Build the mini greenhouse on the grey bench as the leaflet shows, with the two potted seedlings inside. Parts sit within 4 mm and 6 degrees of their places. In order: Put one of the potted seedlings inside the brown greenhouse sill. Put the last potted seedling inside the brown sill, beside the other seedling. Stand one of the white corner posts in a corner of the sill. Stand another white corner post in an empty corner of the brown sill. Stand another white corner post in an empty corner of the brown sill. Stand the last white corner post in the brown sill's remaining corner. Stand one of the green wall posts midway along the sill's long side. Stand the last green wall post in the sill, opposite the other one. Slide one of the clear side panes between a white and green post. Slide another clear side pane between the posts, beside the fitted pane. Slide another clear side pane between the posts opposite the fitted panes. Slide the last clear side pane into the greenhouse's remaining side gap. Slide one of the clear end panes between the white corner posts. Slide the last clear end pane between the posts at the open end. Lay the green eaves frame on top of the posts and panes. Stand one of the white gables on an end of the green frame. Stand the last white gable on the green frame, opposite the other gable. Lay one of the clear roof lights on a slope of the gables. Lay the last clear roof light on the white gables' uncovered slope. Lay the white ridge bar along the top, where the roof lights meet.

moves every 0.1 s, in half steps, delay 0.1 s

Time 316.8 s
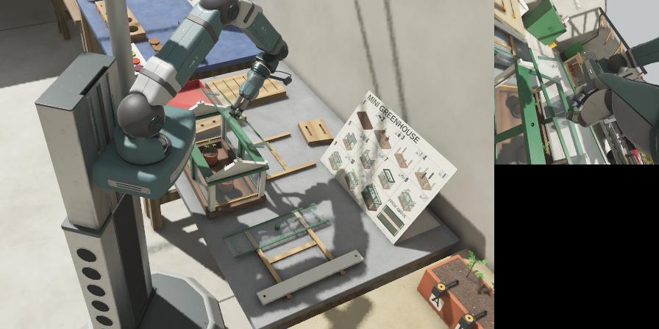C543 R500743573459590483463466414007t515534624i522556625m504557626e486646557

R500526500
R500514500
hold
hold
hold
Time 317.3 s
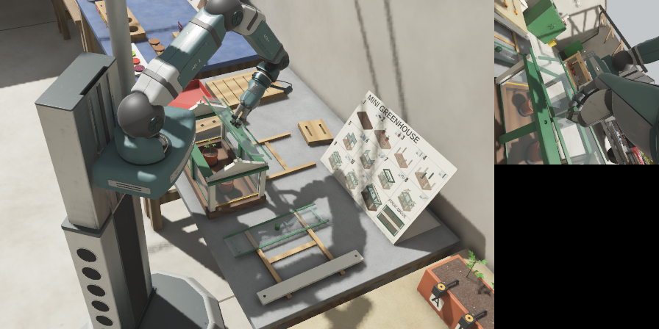C543 R500750572459590483462466414007t515534624i522556625m504557626e488650559

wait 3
R498498501501502496500
R497494499501504489500
R496492499501506483500
R496490499503508476500
R496492499502508479500t502512497i499493498m500494497
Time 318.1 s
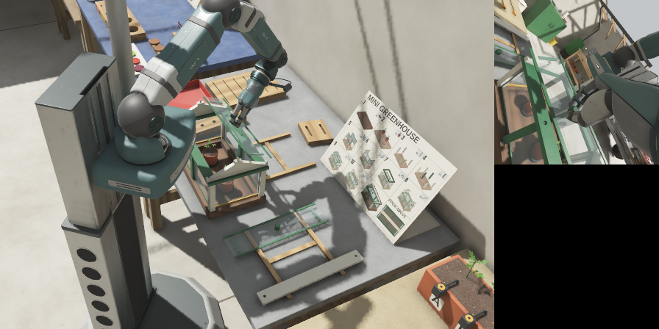C543 R500749572466593484457470415007t515534624i522556625m504557626e486647558

R496498499500506485500
R496506499500504492500
R496510499
R497510499
R497510497
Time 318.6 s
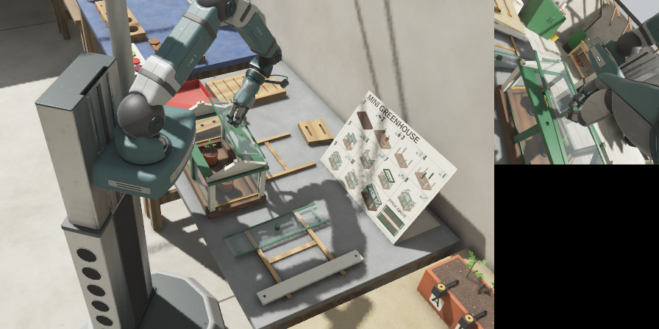C543 R499750572477596486450476417007t516534624i522557626m504556626e483643556

R497510497500500500500
R497510499
R497510499
R497510499
R497510499
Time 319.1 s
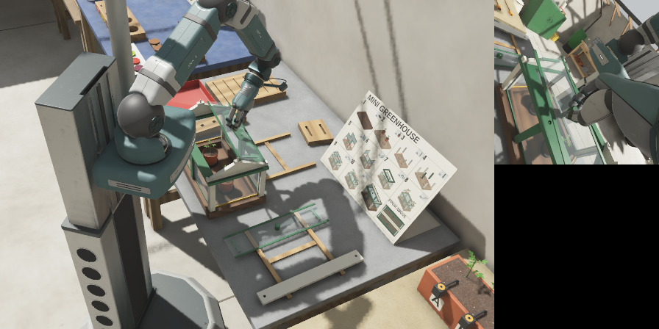C543 R498753572477596486450476417007t516534624i522557626m504556626e484644557

R499510498
R500500500
hold
hold
R499500498
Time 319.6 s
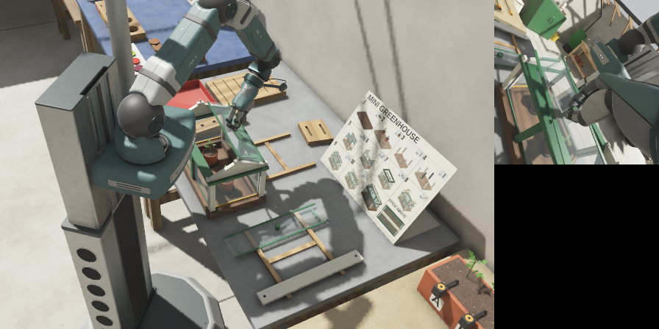C543 R498753572477596486450476417007t516534625i522556626m504556625e484644557

hold
hold
R502496499
R504490501t500512496i499493497
R504488501
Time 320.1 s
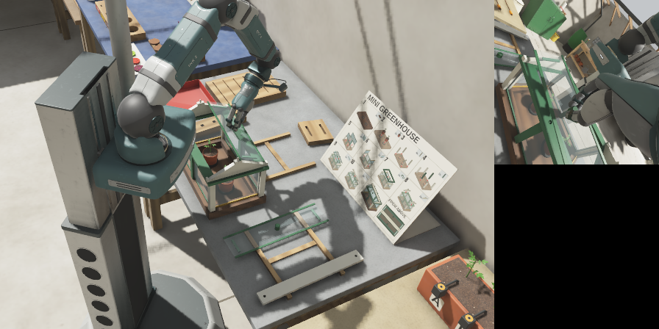C543 R499753572477596486450476417007t516534625i522556626m504556626e484644557

R504488501
R503492501
hold
hold
hold
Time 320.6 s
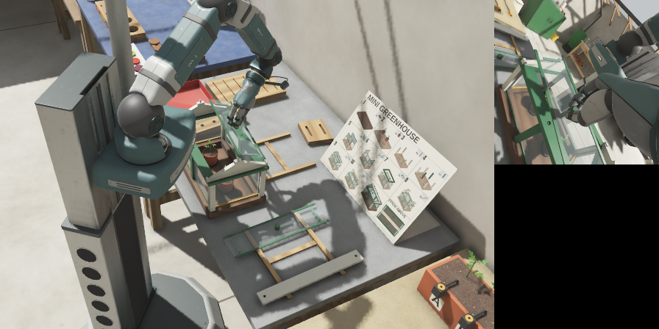C543 R499751572477596486450476417007t516534624i521556625m504556626e484643557

hold
hold
hold
R500500500499498503500
R502502499499496509500
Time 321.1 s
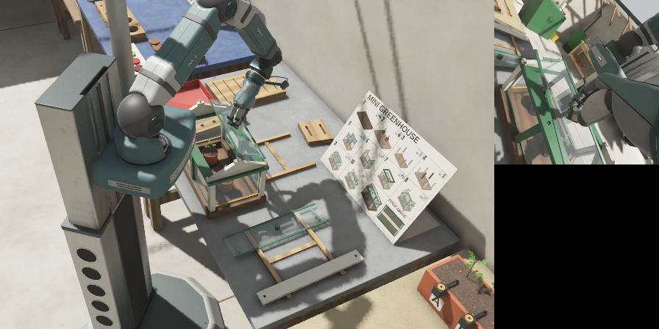C543 R499751572476596486450476417007t516534624i521556625m504556626e484643557

R502506499501492516500
R502510499501490523500
R502510499500492519500
R499510498500494513500
R497510497
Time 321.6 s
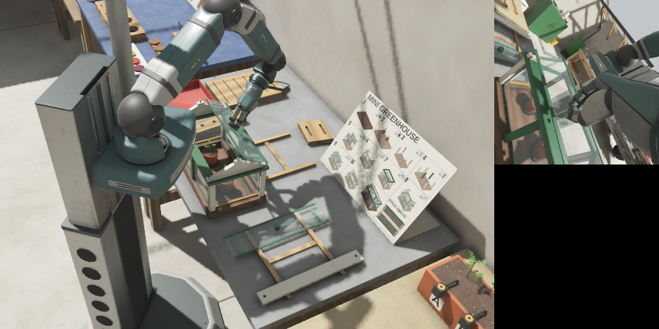C543 R499752572463592484460469414007t516534624i521556625m504556626e487649559

R497510497
R497508499501500497500t499512496m501495498
R497506499
R497504499
hold
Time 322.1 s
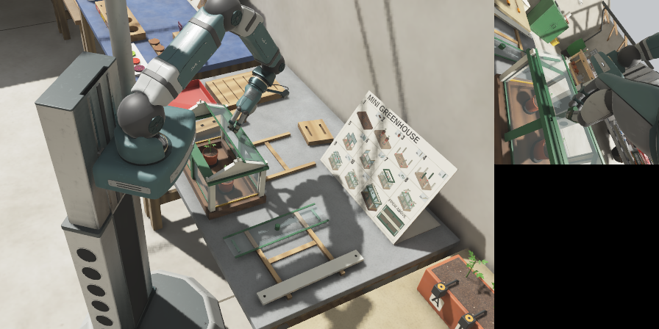C543 R498755572463591484461469413007t515534624i521557625m504557626e487650559

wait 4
Rt499506498i500496499m500497499
Rt500501500i500499500m500499500
Rt500498500i500502500m500502500
R500500500t500496500i500504500m500504500
Rt500490500i500512500m500513500
Rt500489500i499513499m500514499
Rt500494500i499509500m500509499
Ri500503500m500502500
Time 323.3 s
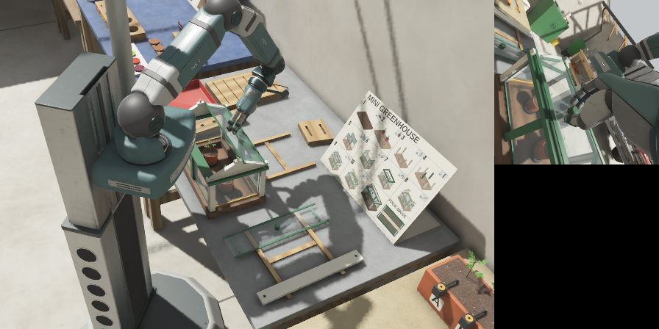C543 R499755572463591484461469413028t515525625i521567626m504568626e487650559

Rm500499500
Rt500501500
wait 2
R503494501t500499500m500501500
R505486503i500501500
R507470502
R507456502503500501500
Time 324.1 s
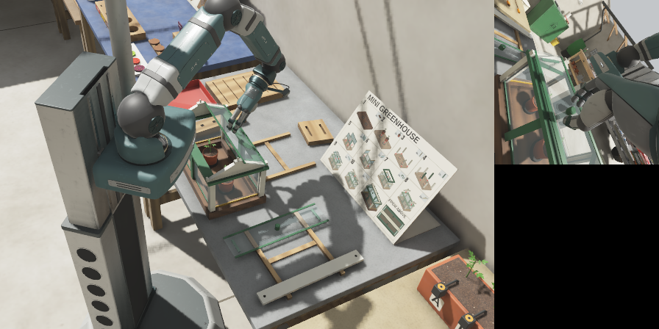C543 R499753572463591484461469413033t515523625i521571626m504571625e487650559

R503452497512494505500
R501458491523488507500
R499476484539482511500
R499490477550474512500
R499496477554468511500
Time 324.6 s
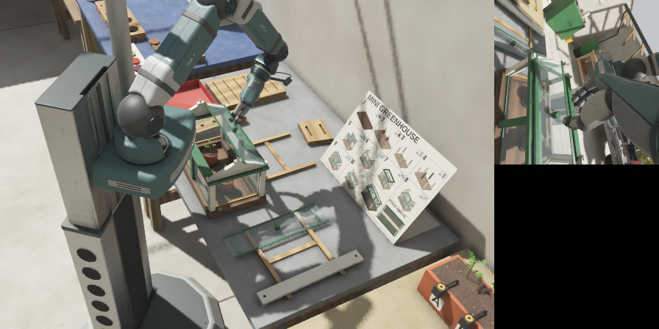C543 R500744571458591501472488405034t515523625i521571626m504571625e484639552

R501496477555464508500
R505494475554462504500
R507492475552460501500
R510494472551456497500
R514496471548454494500
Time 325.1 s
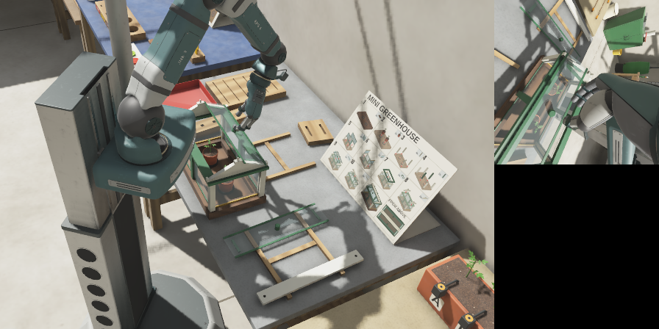C543 R501742565448581528506536407034t515523625i521571626m504571625e478624537

R517500467545452488500
R520502464543450483500
R525498459539450477500
R530496453534448473500
R535494445528448468500
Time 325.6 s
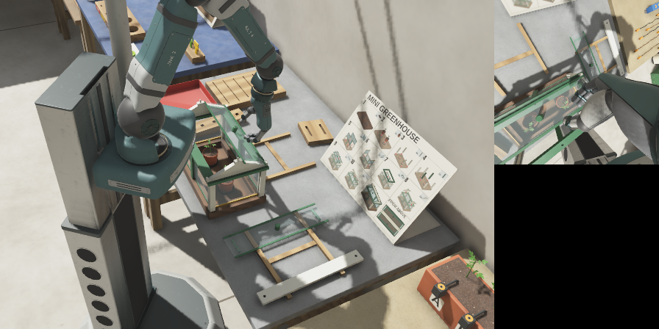C543 R507741554445576534550563441034t515523625i521571626m504571625e471616522

R542494439522450464500
R544500432514454462500
R545510428507458462500
R543530428500464466500
R540548431497472470500
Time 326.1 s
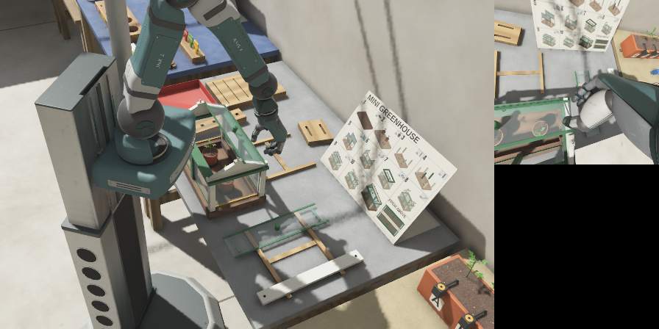C543 R519743537459588523587546480034t515523625i521571626m504571625e466612511

R536566434494478473500
R531580438492482475500
R527590439491484478500
R526592442490486480500
R524592442488488481500
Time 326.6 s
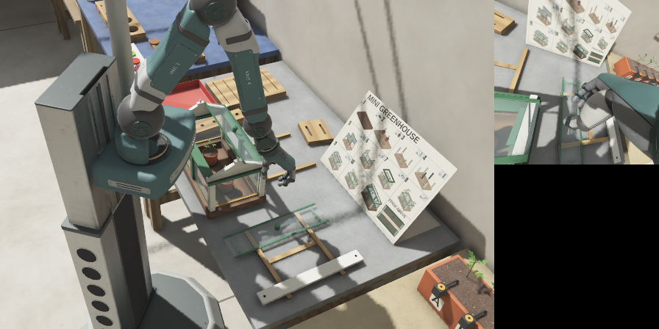C543 R528763520477597511597524495034t515523625i521571626m504571625e484620509

R523592445488488483500
R517588455490492486500
R510578465493494490500
R506560479496498493500
R501538491
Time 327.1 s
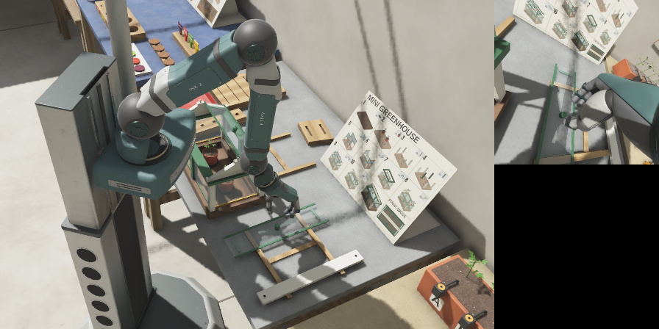C543 R533785509489599500599511502034t515523625i521571626m504571625e507640504

R499518496
R499506498
hold
hold
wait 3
R500508500500498500500
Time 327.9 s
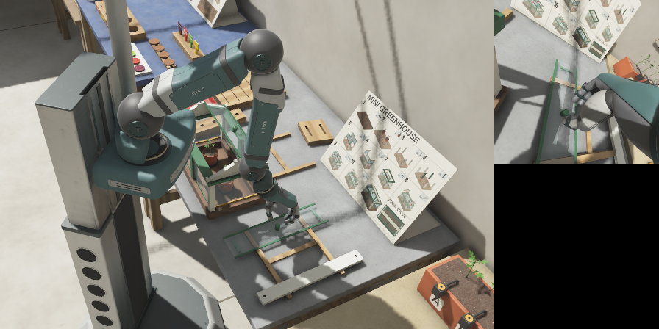C543 R533788508490599500599510502034t515523625i521571626m504571625e511645504

R498516501
R497530499
R497540499
R500534500500500500500
R500520500
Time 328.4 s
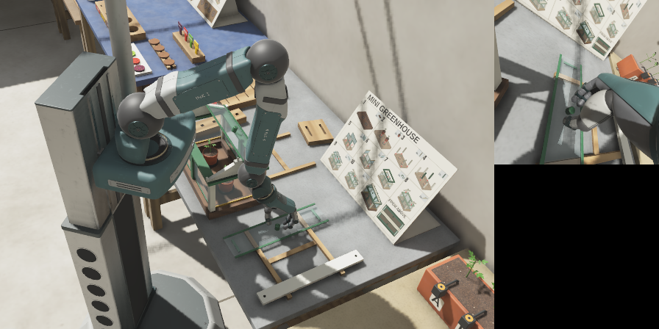C543 R533795508489599500599511502034t515523625i521571626m504571625e514651504

R500510500
hold
hold
Rt500506500i500495500m500495500
hold
R497502499i500495500m500495500
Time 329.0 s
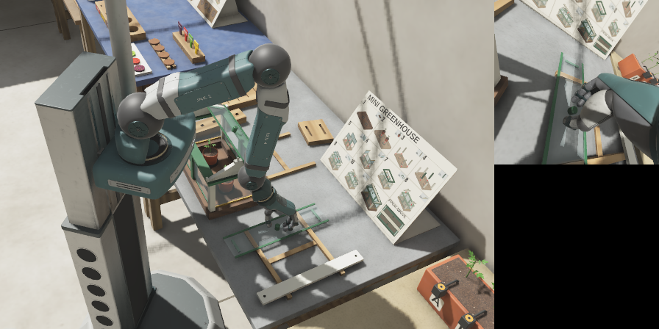C543 R533797508490599500599510502031t515524625i521570625m504570625e516654504

Rt500505500i500495500m500495500
Rt500504500i500495500m500495500
Rt500504500i500495500m500494500
Rt499505500i500495500m500494500
Rt499505500i500495500m500494500
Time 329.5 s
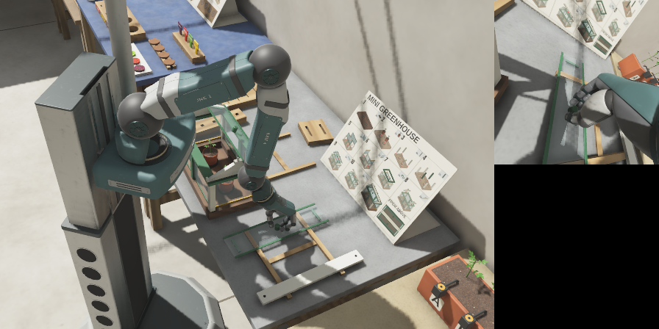C543 R533797508490599500599510502015t516532625i521562625m504561626e516654504

Rt500505500i500495500m500499500
Rt500502499i500499499m500498499
Rt500506498i499497499m500497499
Rt501510497i499494498m501495498
Rt501509497
Ri500495498
Rm500496498
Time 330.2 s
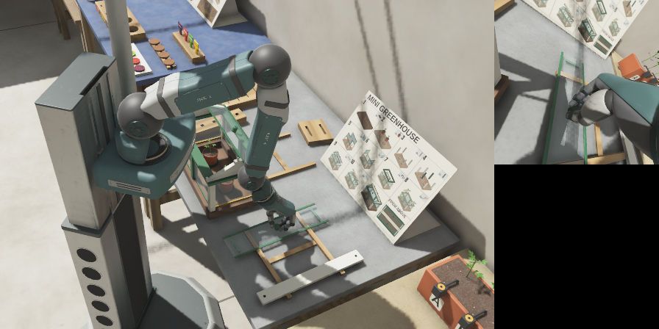C543 R533797508490599500599510502008t515534624i521558625m504558626e516654504

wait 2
R500496500
R500490500
R500480500
R500468500
R500456500499500498500
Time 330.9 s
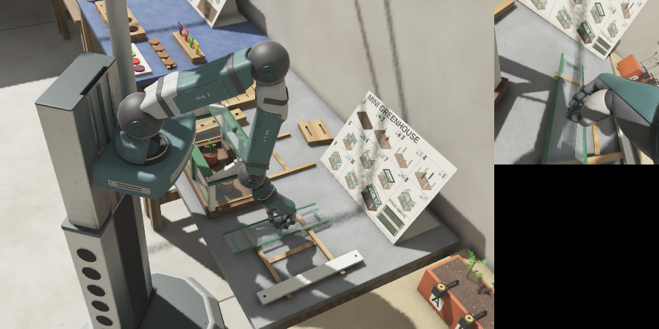C543 R533794508490599500599510502008t516535624i521558625m504558626e515652504

R500448500499498496500t500510497i499495498
R498444501499498496500t500511497i499494498m500496498
R498448501501500496500t500512496i499493498m500495498
R500460500
R500476500
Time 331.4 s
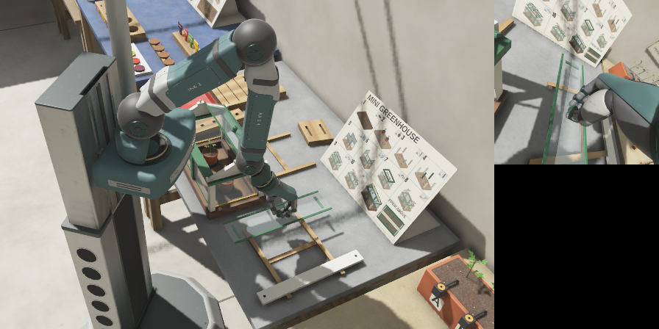C543 R533781508493600499600507503008t515535624i521558625m504558626e507639504

R500488500500500500500
hold
hold
hold
hold
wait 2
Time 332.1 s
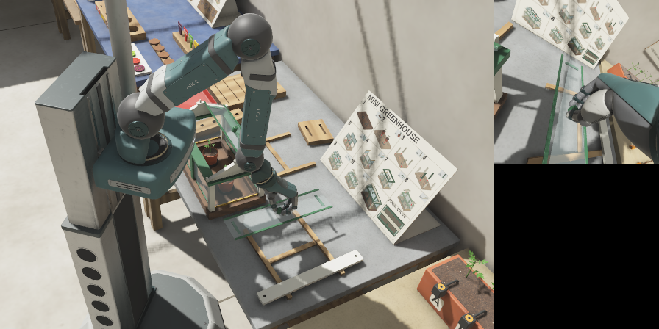C543 R533779508493600499600507503008t515536624i521558625m504558626e504636504

R505494494499500498500
R510484486499502498500
R519470473497504497500
R526458463496504495500
R529444451494506495500
R528434441494506495500
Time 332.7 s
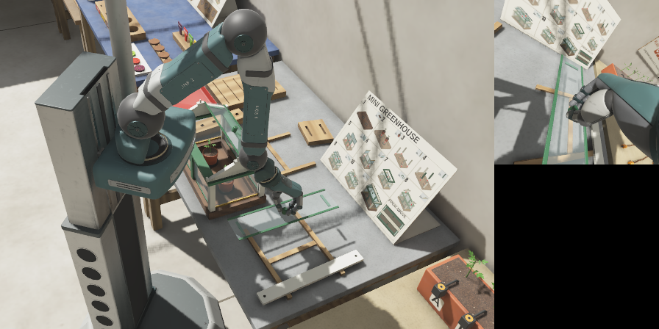C543 R537773503496600498600504500008t515536624i521558625m504558626e500632501

R526430435492506494500
R524428434492506494500
R526428434492506494500
R526430435492506494500t500510497i500492497
R528430435490506495500
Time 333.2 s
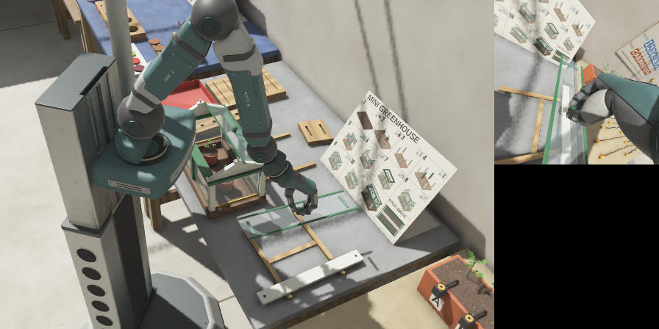C543 R544754487500600491600499494008t515536624i521558625m504558626e484620495

R528430435490504495500
R523436440491504497500
R518446450492504496500
R514462464495502497500
R508478479
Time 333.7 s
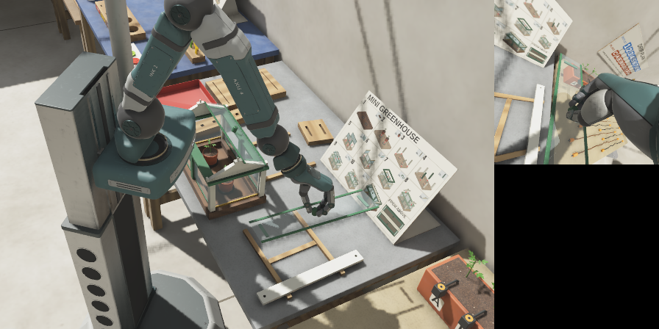C543 R551737471504599484599494491007t515535624i522557625m504558626e472614493

R505488488497500499500
hold
hold
hold
hold
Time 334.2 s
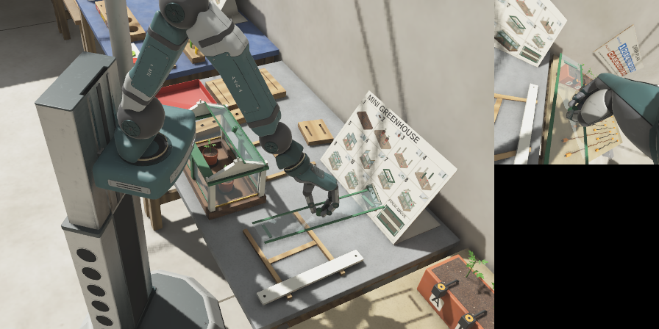C543 R552734468505598482599493490007t515535624i522557625m504558626e470613493

B500500503
B499500507
B498500513
B498500519
B497500525
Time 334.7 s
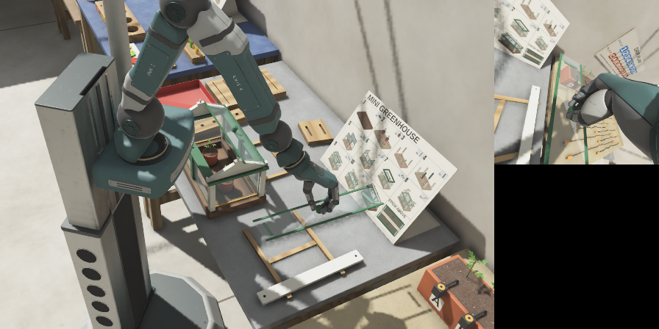C543 R552734472505598482600493493007t515535624i522557625m504558626e470613494

B496500529
B496500534
R499500503 B495500539
R501500502 B495500544
B494500549
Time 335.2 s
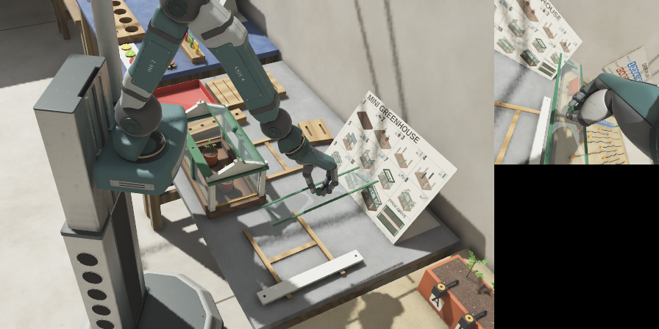C543 R554734488508598483600493506007t515535624i522557625m504558626e469613499

B493500553
B493500557
B493500561
B492499565
B491499568
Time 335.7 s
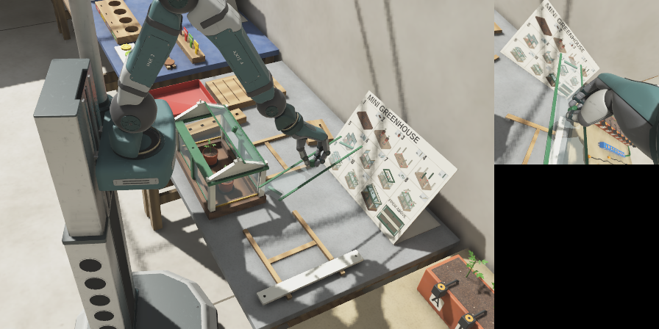C543 R551734516511598485596493527007t515535624i522557625m504558626e466613509

R498498501 B491499570
B491499573
B490499577
B490499579
B490499582
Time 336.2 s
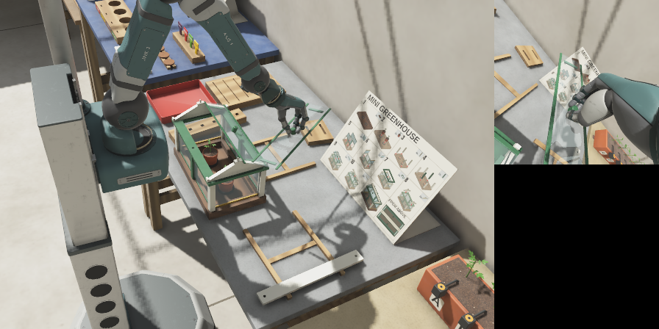C543 R538734551515598489585493552007t515535624i522557625m504558626e459613520

R498500501 B490499584
B489499585
B489499585
B489499586
B490499587
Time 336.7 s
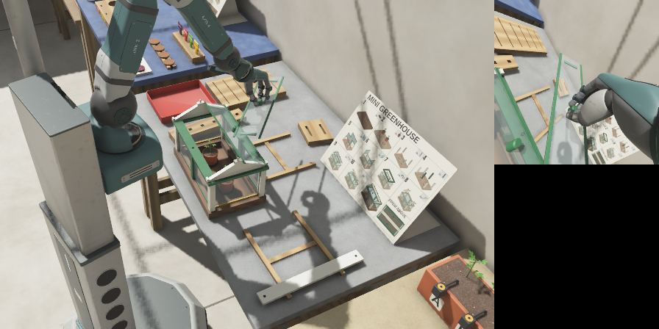C543 R512734584517598494565493576007t515535624i522557625m504558626e447613530

B490499587
B489499587
B489499585
B490499584
B490499584
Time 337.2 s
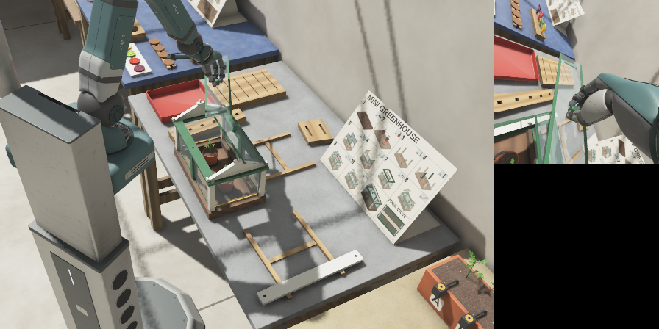C543 R476734609519598500537493593007t515535624i522557625m504558626e432613536

B490499581
B490499580
B490499577
Rm501494497 B491499575
B491499572
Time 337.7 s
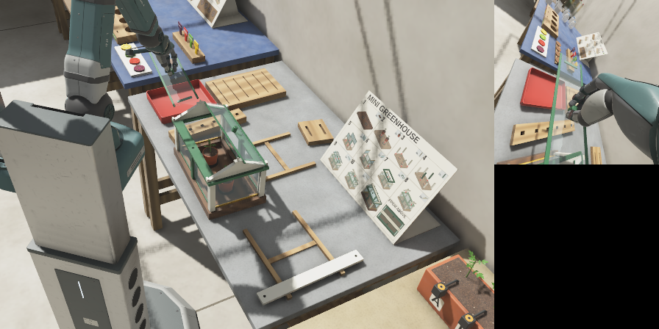C543 R438734620518598505507493600007t515535624i522557625m504558626e417613537

B491499569
B492499565
B493499562
R501500502 B493499558
B493499554
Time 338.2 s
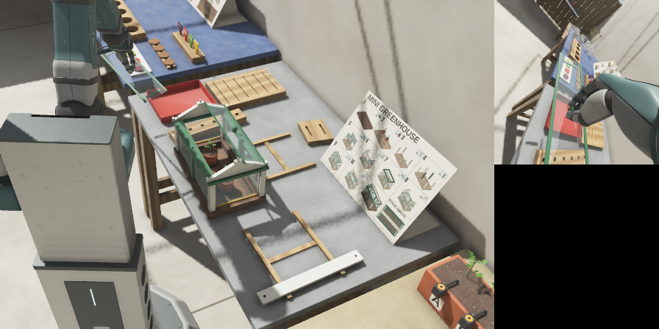C543 R405734620516598510482493598008t515535624i522557625m504558625e405613535

B494499549
B495499545
B495499540
B496499536
R502498499 B497499530
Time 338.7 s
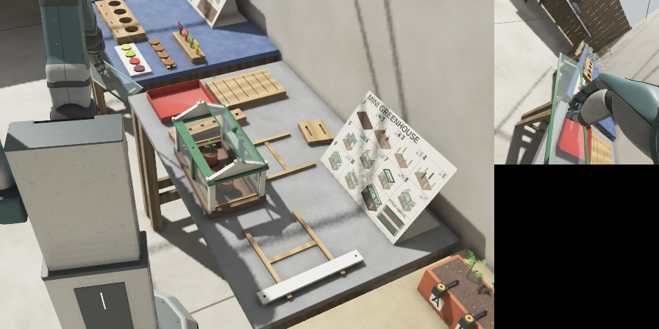C543 R382734615514598512466493594008t515535624i522557625m504558625e396613531

B497499525
B497499520
B498499515
R502500499 B499499509
hold
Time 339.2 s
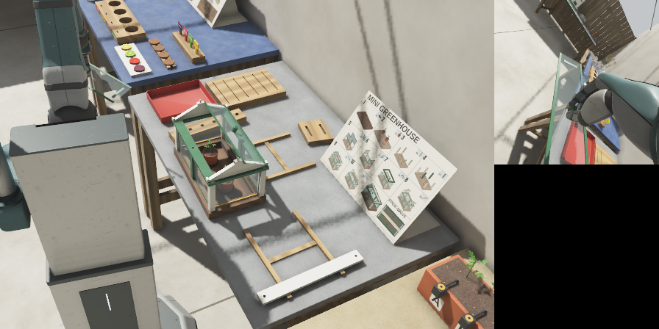C543 R373734612513598513458493591008t515535624i522557625m504558625e393613529

B495499497
B485500488
R501496496t502511497 B473500476
B462501464
R503498497 B452502455
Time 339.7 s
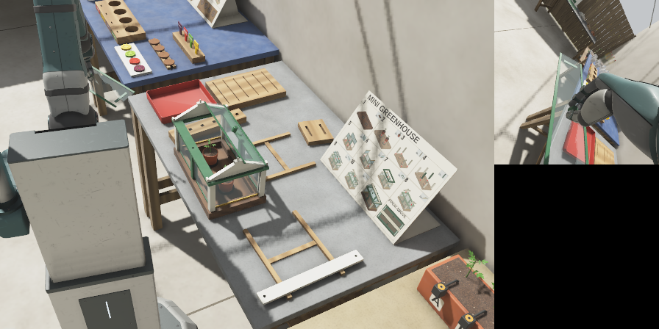C543 R379734605514598513461493592008t515535624i522557625m504558625e395613523

B444503448
R501498497 B439503445
B436504443
B434504442
B435505444
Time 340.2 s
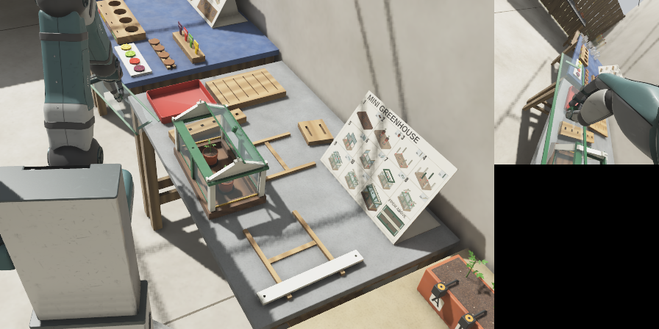C543 R409734576516598510479493598008t516535624i522557625m504558625e409613494

B438504448
B445504456
B453503462
B462503470
B473502481
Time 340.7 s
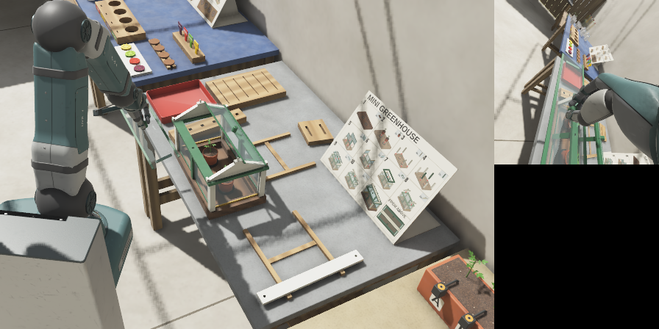C543 R432734545517598507496493600008t516535624i522557625m504558625e418613463

R499500503 B485502491
hold
hold
hold
hold
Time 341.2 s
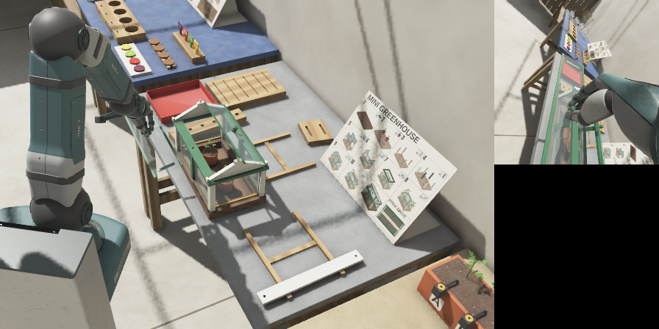C543 R434734539517598507499493600008t516535624i522557625m504558625e419613455

Rt500511497
hold
hold
hold
hold
R508500504 B500500500
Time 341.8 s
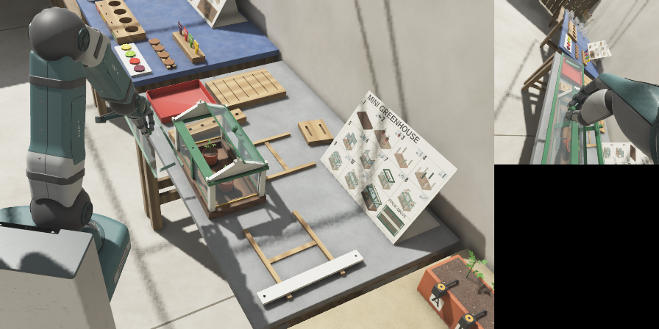C543 R434734539517598507499493600008t516535625i522557625m504558625e419613455

R518502509501500497500
R534506521505502494500
R551508530506502492500
R566510538507502487500
R578510543506502486500
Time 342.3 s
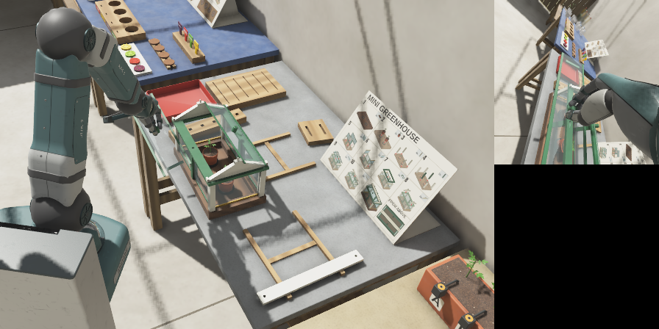C543 R441735543521597509500491600008t516535625i522557625m504558625e421615459

R583510546506502486500
R581512544507500483500
R573520540506500486500
R562532531505500488500
R542540521503500491500
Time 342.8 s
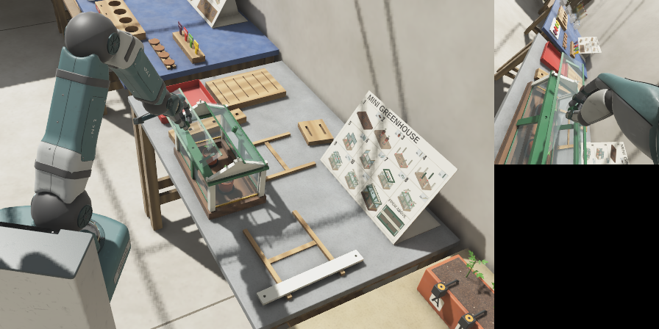C543 R462739555534593513499486599008t516535625i522557625m504558625e430622470

R524544511503500495500
R512538505
R504526501501500497500
R502512499
R499504498
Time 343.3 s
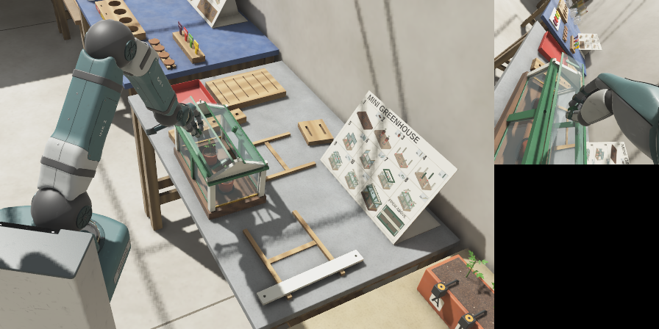C543 R468749559538591515498485599008t516535625i522557625m504558625e435630478

hold
hold
hold
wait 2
R501498502497502503500
R501496504492504507500
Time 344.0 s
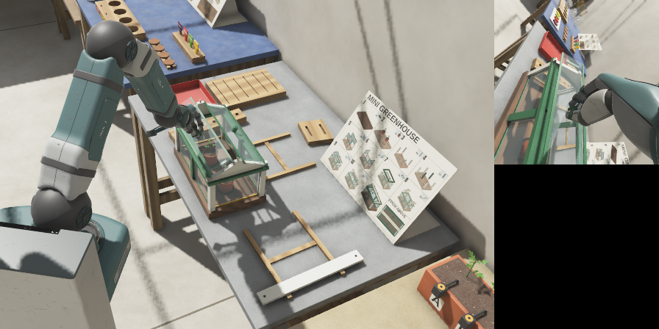C543 R468750558538591515498484599008t516535625i522557625m504558625e435630478

R503498503488504510500
R505502503490504507500
R505506503493502504500
R503508503
R503510503
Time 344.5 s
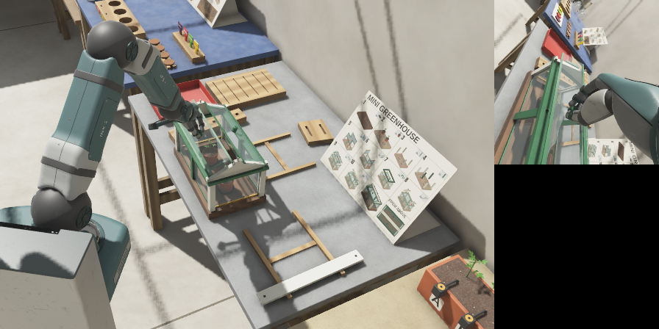C543 R469750559533594507502492600008t516535625i522557625m504558625e435631478

R503510501
R504510501
R504510499t500512496i499494498m500495498
R502512499
R503510501
